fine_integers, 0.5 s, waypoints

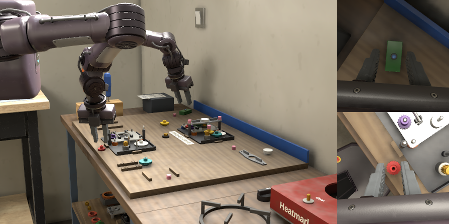R 317 33 59, 12 32 -94, 94 -34 0, 24. L 708 447 75, 33 27 -91, 64 -77 0, 40. Base. Camera 222 -1383 487, 21 95 -24, 98 -22 -1
31664,3282,5885,-23824,-16749,-4180,2356,70758,44710,7518,-27608,-9978,-6120,3965,0,0,0

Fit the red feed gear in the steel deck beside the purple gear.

31751,3323,3970,-23816,-16749,-4195,0,70751,44734,7499,-27608,-9976,-6115,3964,-4,-3,-4
